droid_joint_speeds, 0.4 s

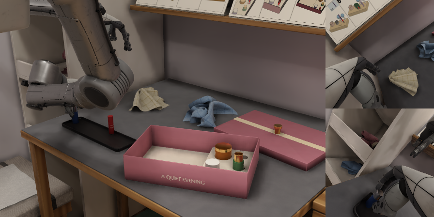R joints 30 -3 -91 75 -24 -68 90, 439 226 58, 24 9 -97, 90 34 26, 33, tips 15 26 134, 25 75 135, 7 75 135, -11 43 71. L joints 37 51 -58 112 23 -70 69, 637 227 219, 0 0 -100, -100 0 0, 104, tips 9 10 133, 26 -112 135, 6 -113 135, -11 -44 71. Torso joints 924. Base. Camera -357 -931 595, 68 64 -37, 68 -74 -3

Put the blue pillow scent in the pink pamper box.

[0.00, 0.00, 0.00, 0.00, 0.00, 0.00, 0.00, 0.77, 0.002, 0.013, 0.000, 0.000, -0.010, 0.000, 0.000, -0.010, 0.000, 0.000, 0.000, 0.000, 0.00, 0.00, 0.00, 0.00, 0.00, 0.00, 0.00, 0.00, 0.000, 0.000, 0.000, 0.000, 0.000, 0.000, 0.000, 0.000, 0.000, 0.000, 0.000, 0.000, 0.000, 0.000, 0.000, 0.000]
